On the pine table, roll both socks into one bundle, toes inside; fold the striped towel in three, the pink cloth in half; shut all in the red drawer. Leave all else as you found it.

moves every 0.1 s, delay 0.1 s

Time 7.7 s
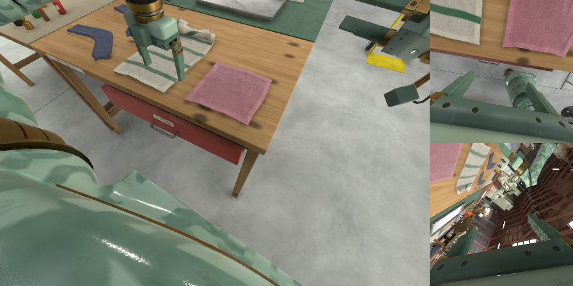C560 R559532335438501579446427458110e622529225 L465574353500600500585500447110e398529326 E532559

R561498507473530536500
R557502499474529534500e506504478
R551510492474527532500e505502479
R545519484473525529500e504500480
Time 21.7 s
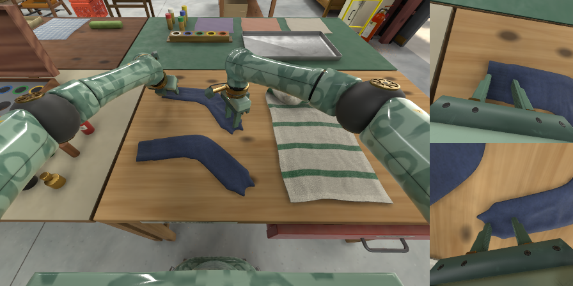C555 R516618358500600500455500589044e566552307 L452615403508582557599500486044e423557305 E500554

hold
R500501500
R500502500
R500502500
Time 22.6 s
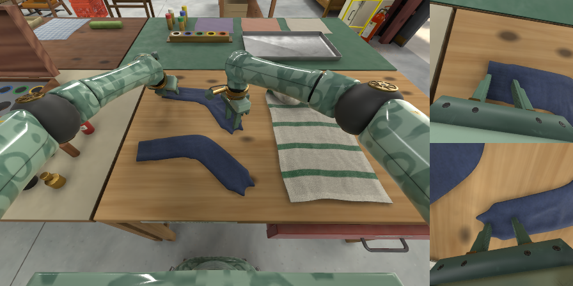C555 R516619358500600500455500589044e566553306 L452615403508582557599500486044e423557305 E500554

hold
hold
R500501499500500500490 L500502499499500500490
R500502499500500500490 L501501499499500500490
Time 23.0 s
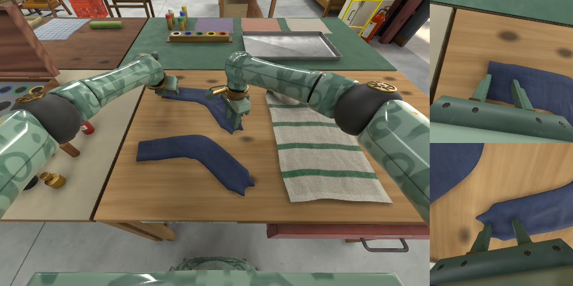C555 R516619358500600500455500589044e566553306 L452615403508582557599500486034e423557305 E500554

R501502499500500500490 L501501499500500500490
R501501498500500500490 L501501499500500500490
R501502498500500500490 L501501499500499500490
R501502498500500500490 L502501499500499500490
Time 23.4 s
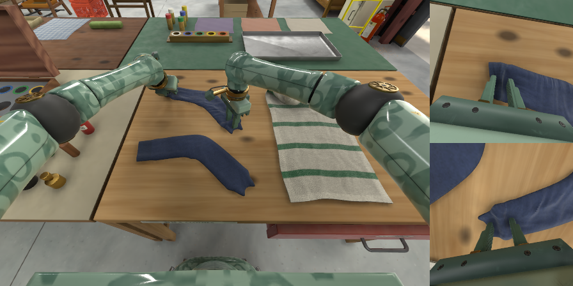C555 R516619357500600500455500589034e567553306 L453615403508582557599500487014e423557305 E500554

L501502499499500500493
R501502498500500500490 L502502500499500500493
R501502498499500500490 L501501500500500500495
R501501498499500500493 L501501499
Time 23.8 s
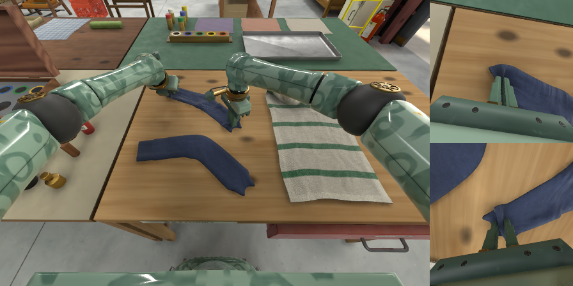C555 R516619357500600500455500589014e567553306 L453615403507582557599500487003e424557305 E500554

R501501498500500500493
R501502499500500500495
hold
hold
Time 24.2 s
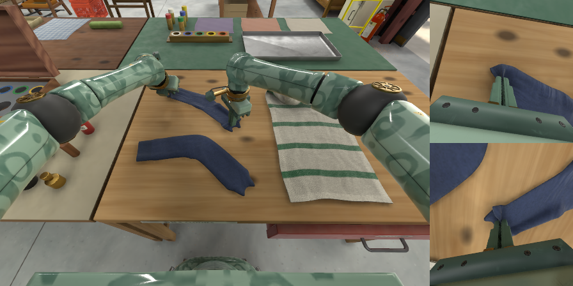C555 R516619356500600500455500589003e568553306 L453615403508582557599500487003e423557305 E500554

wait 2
R500492498 L499493498
R499481496 L498482495e486487500
R498469493 L496468491
R499462489500498500500e510475502 L497461485499499500500
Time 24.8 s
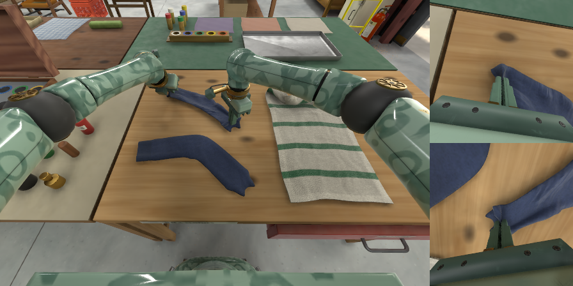C555 R516614355500600500455500590003e570549306 L453610401507582557599500487003e417552304 E500554

R505464483500496500500 L501463473498496500500
R512471477499494499500 L505471462497493500500
R516478473499491500500 L510478454497490500500
R518483472499490500500 L512483449496489500500
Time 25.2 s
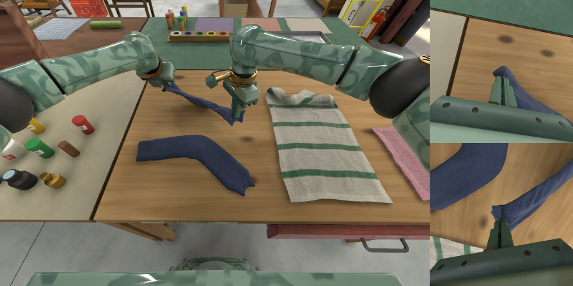C555 R519599348500600501449499586003e580540305 L454596388503583556600500494003e405544301 E500554

R519486472499490499500 L513486447496489500500e487482495
R518488471500490499500 L512487447496489500500e491481496
R513494468500492500500 L508493448496491500500e492485496
R507501466499493500500 L503500449497492500500
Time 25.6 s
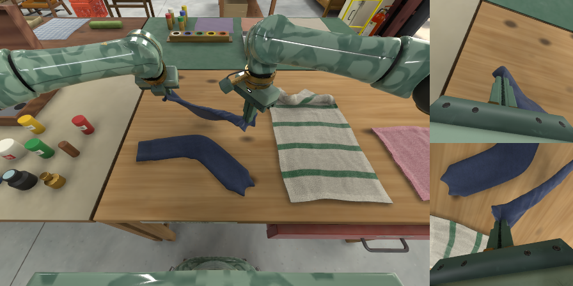C555 R526594335500600501437499578003e592537301 L460590366495585552600500510003e400537298 E500554

R499512466 L496511455498495500500
R492520466499498500500 L491520461498497500500
R489523468 L488524466
R489524470 L488523469
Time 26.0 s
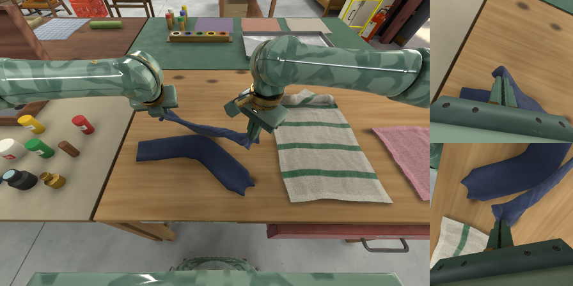C555 R525599321500600500433499575003e595541300 L458596347492586550599500516003e394539294 E500554

R489523472 L489522472
R490522474 L490522474
R491521477 L492521476
R492520480 L493519479
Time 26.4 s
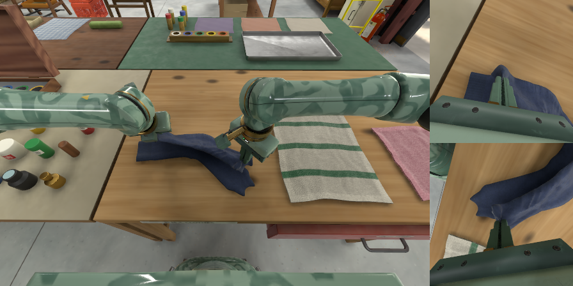C555 R520610309499600500433499574003e592547300 L453606336492586550599500516003e388545290 E500554

R494518485 L494517484
R496515488 L495515488
R498508493 L497509493
hold
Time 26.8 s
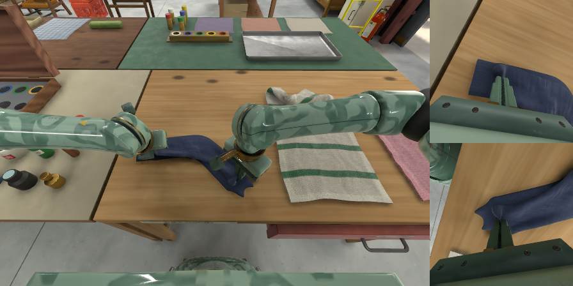C555 R518617303499600500433499574003e590551301 L450614329492586550599500516003e386548287 E500554

R500500500
hold
hold
hold
R500499499500500499519 L500499500500500500519
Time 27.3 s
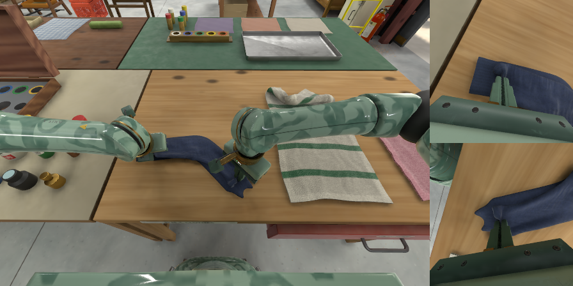C555 R518617303499600500433499574003e590551301 L450614329492586550599500516003e386548287 E500554

R500498499500500499540 L500498500500500500540
R500498500500500500533 L500498500
R500496500 L500496500
R500487499 L500487500
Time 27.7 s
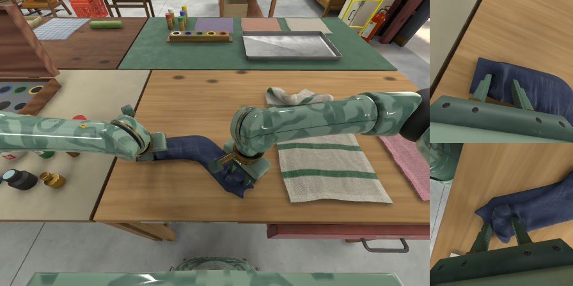C555 R518616303500600500433500574044e590550301 L450613329492586550599500516043e386548287 E500554

R502476499 L499476499499500500506
R512466503500503500500 L493467497496501499500
R523461507500507500505 L485464495493502499509
R533463511500511500500 L477468492490503500500
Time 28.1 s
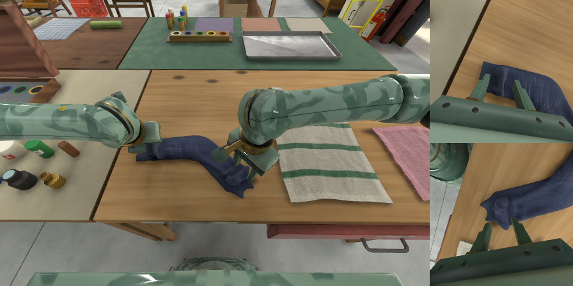C555 R523603304499600501437499578049e595540299 L447600328493589545599500514058e381540284 E500554

R540468513499514500503 L473473490488504500509
R544470514499515499500 L471476490487504499500
R544471515500514499503 L470477490486504499509
R543471515500514500500 L470476490486504499500
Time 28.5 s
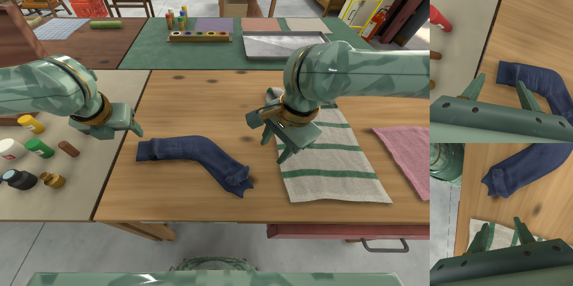C555 R541589310500600500455499589055e611531289 L434589324497596527600501508076e373533273 E500554

R544471514500515500503 L471476490486504499509
R544471514500515499500 L471477490487504499500
R543472514499514499500 L471477490487504500505
R535478512499511499500 L476481492489503500500
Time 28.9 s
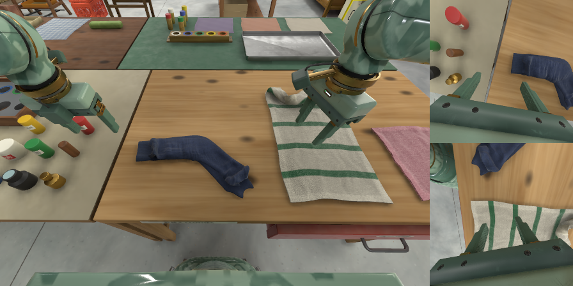C555 R560576316499600500476500597058e621525277 L422578319500600508600500501090e369530265 E500554

R526484509500508499500 L483487494492502500500
R514491505 L490493497495501500500
R504497501500501500500
hold
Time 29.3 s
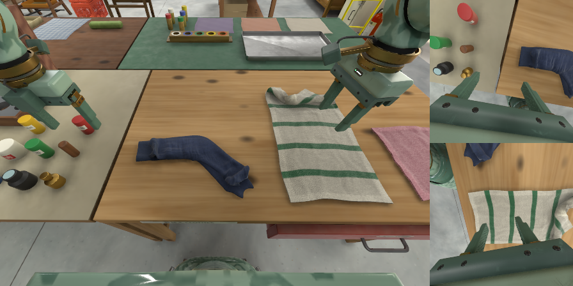C555 R567572319500600500483500599058e623524273 L417575318500600500600500499090e368528264 E500554

hold
R500500499
B500494500
B500484500
B499474500
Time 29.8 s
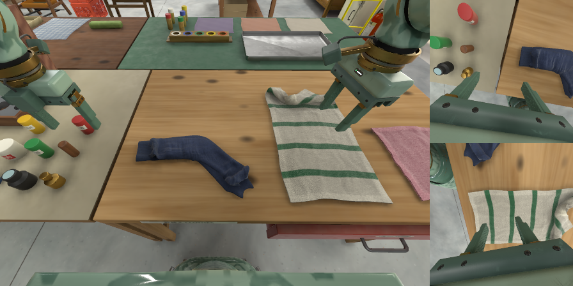C555 R567572319500600500483500599058e626524273 L417575318501600500600499499090e371528264 E500554

B499464499
B499456499
B498450499
B498445499
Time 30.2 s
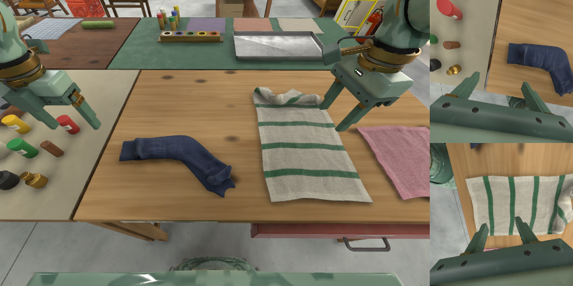C555 R567572319500600500483500599058e627524273 L417575318500600500600500499090e372528264 E500554

B498443499
B498445499
B498448498
B499453499
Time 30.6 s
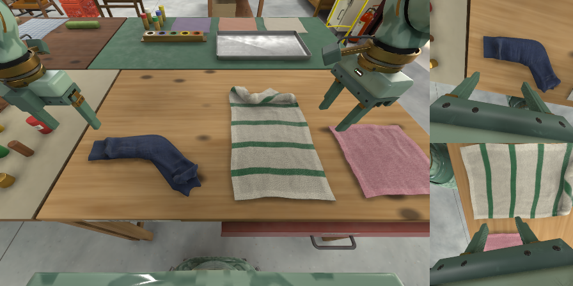C555 R567572319500600500483500599058e626524273 L417575318500600500600500499090e371528264 E500554

B499459499
B499468499
B499478499
B500489500
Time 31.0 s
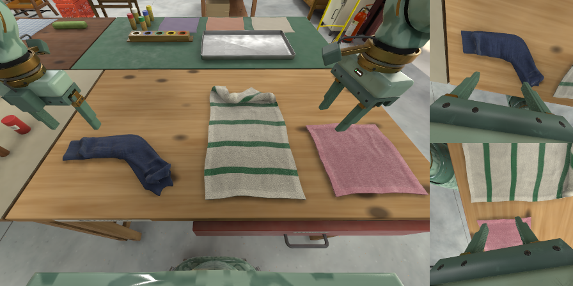C555 R567572319499600500483500599058e624524273 L417575318500600500600500499090e369528264 E500554

hold
hold
hold
hold
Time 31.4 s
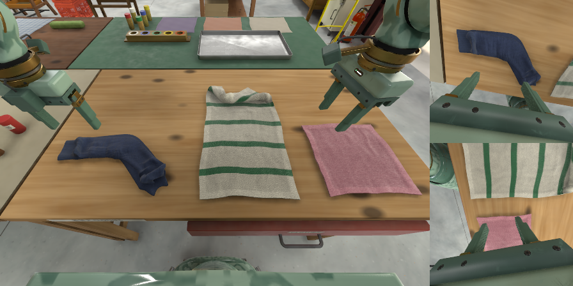C555 R567572319500600500483500599058e624524273 L417575318500600500600500499090e369528264 E500554

hold
hold
hold
L501500499
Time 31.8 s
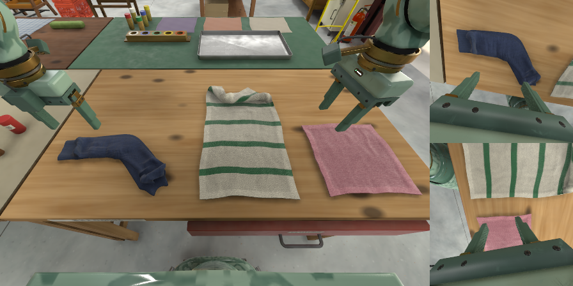C555 R567572319500600500483500599058e623524273 L417575318500600500600500499090e368528264 E500554

L504503498499498498500
L510509495498495494500
L516515492497491490500
L522519490496487487500
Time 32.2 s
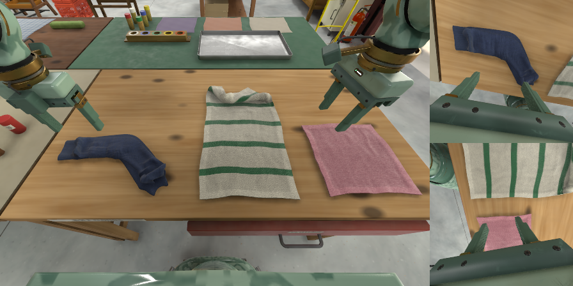C555 R567572319500600500483500599058e623524273 L420578316507600498600494504090e368530263 E500554

L528522488494484485500
L532523487492481482500e496518493
L535522487491477480500e495521490
L537521487489474478500e495519488
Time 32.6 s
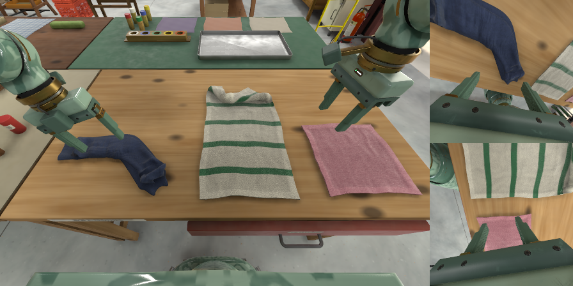C555 R567572319500600500483500599058e623524273 L433588312532594493590472532090e366538261 E500554

L536518489488471477500e494518484
L534514491487469477500e494516482
L530511494486468478500e495514482
L525509497486467479500e495511481
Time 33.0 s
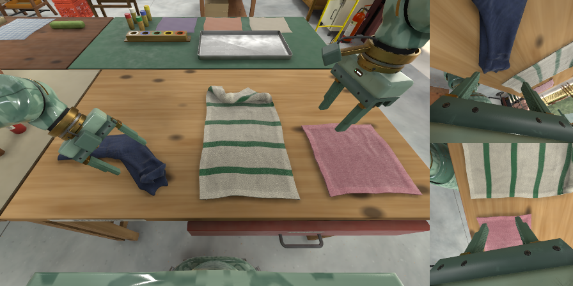C555 R567572319500600500483500599058e623524273 L448596307564577498554457572090e364545254 E500554

L518507499485467479500e495509479
L512505502485467480500e495505480
L505504504486468482500e496503481
L500503505488471484500e497502483
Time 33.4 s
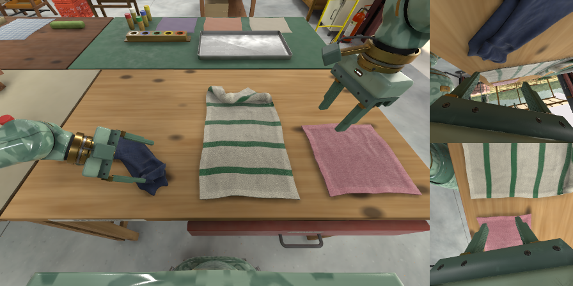C555 R567572319500600500483500599058e623524273 L456599308580556520499468595090e362547246 E500554

L496503505489473485500e498501485
L494503504490476487500
L492503503491480489500
L492502503493483491500
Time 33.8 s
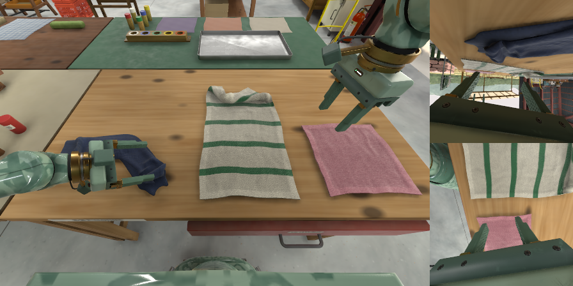C555 R567572319500600500483500599058e623524273 L454601310579544543458489590090e361547240 E500554

L493502502495487494500
L495501501497491496500
L497501500498495498500
hold
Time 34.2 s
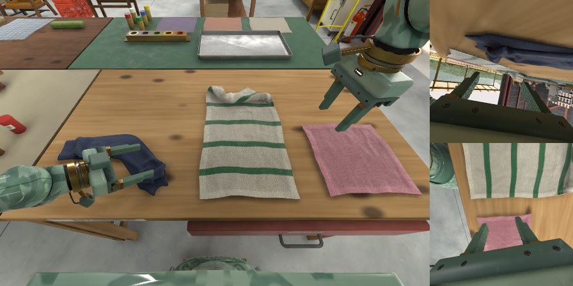C555 R567572319500600500483500599058e623524273 L451602311574541553442500581090e361546239 E500554

hold
L501503500500501501500
L501507501499502502500e501500508
L501510501498503503500e501497512
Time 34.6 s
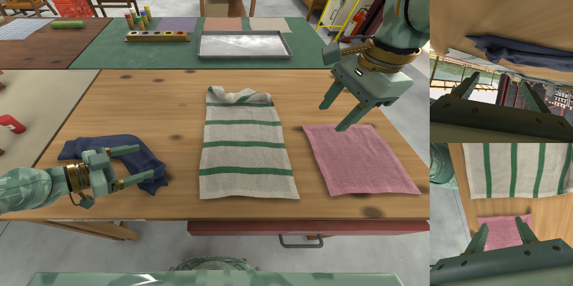C555 R567572319500600500483500599058e623524273 L451603311574542553442500582090e361546240 E500554

L502514502498504504500e503498517
L502522503496505506500e504497525
L501524503496505506500e505500523
L499520502498503504500e504506512
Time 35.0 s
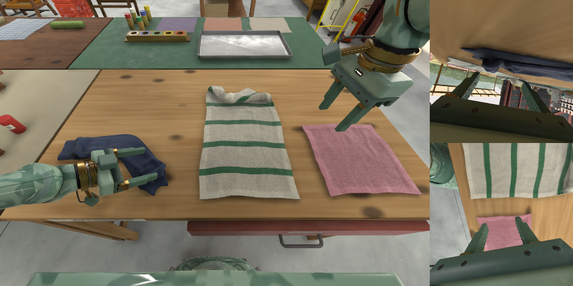C555 R567572319500600500483500599058e623524273 L452610312574549546448500585090e363546249 E500555

L499514499e502509503
L499506499e500505499
L499502499500500500497e500501499
L499502499499500500496
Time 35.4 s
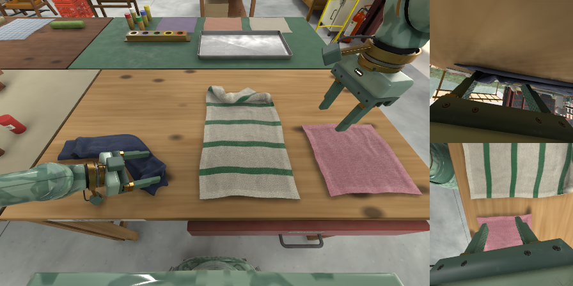C555 R567572319500600500483500599058e623524273 L452615313574551544449499586090e363548250 E500554

L499501499499500500509
hold
L499502499499500500490
hold
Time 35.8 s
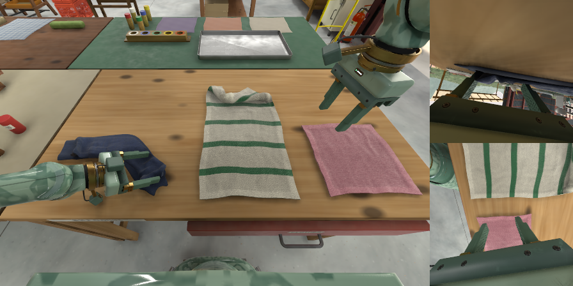C555 R567572319500600500483500599058e623524273 L452615312574551544449499586089e363548250 E500554

L500501499499500500510
hold
hold
hold
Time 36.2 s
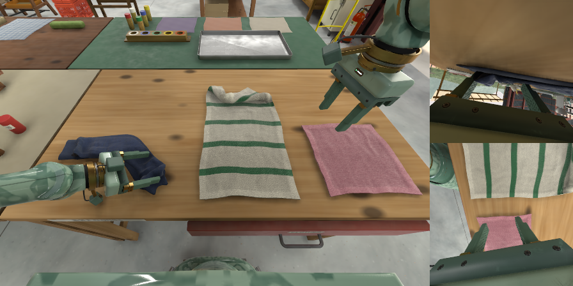C555 R567572319500600500483500599058e623524273 L452615312574551544449499586090e363548250 E500554

L499501499499500500487
L500501499499500500490
L500501498499499500490
L501501498499499500490
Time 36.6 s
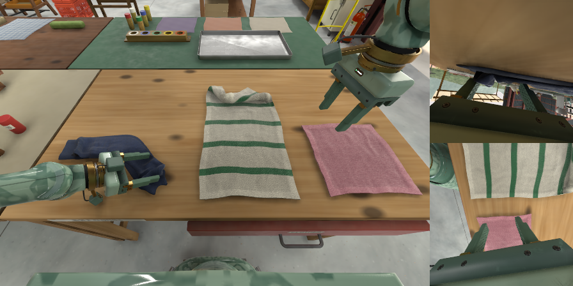C555 R567572319500600500483500599058e623524273 L452615312574551544449499586078e363547250 E500554

L501501498499500500490
L501501498499500500490
L501501498499500500490
L501501498499500500490
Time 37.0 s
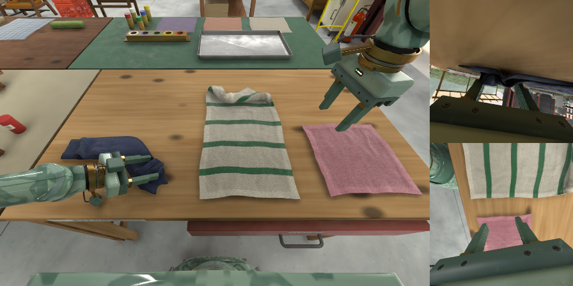C555 R567572319500600500483500599058e623524273 L452615312574551544449499586058e363547251 E500554

L501501498499500500490
L501501498499500500490
L501501497499500500490
L501501497499500500490
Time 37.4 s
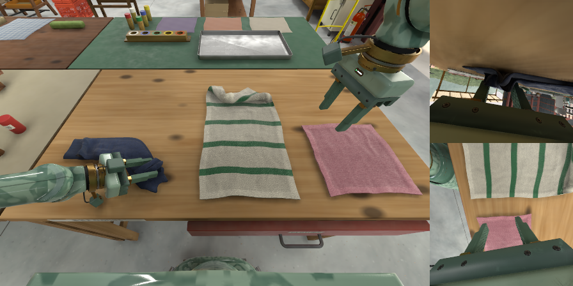C555 R567572319500600500483500599058e623524273 L453615311574551544449499586038e363546251 E500554

L501501498499500500490
L501501498499501500490
L501501498500501500490
L500501498500500500490
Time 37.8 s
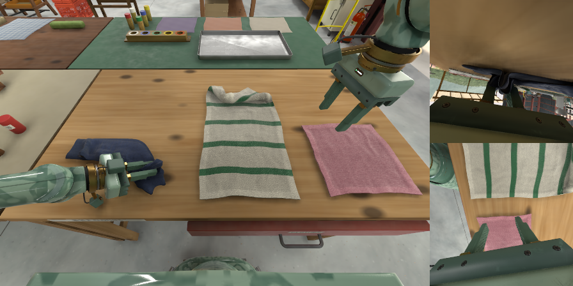C555 R567572319500600500483500599058e623524273 L453615311574551544449499586019e363546251 E500554

L500501498499500500490
L500501499499500500494
L500501499499500500495
hold
